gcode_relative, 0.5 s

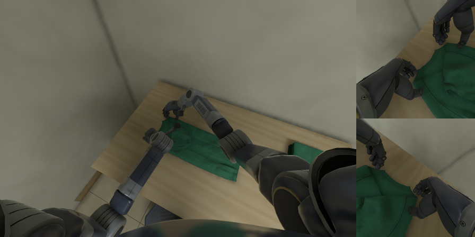R 581 -22 841, -9 5 -99, 50 87 0, 43, tips 15 18 124, 21 76 125, 4 76 125, -13 77 122, -28 78 109. L 443 66 843, 6 -8 -100, -81 -59 0, 44, tips 15 -18 125, 21 -76 125, 4 -76 125, -13 -76 122, -28 -79 109. Base. Camera 104 -8 1547, 55 -6 -83, -11 -99 0

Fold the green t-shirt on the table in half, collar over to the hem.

T1 G91 G1 X-2.1 Y-0.7 Z-24.1 A0.0 B0.0 C0.0 S43.3
T2 G91 G1 X-0.4 Y0.0 Z-24.5
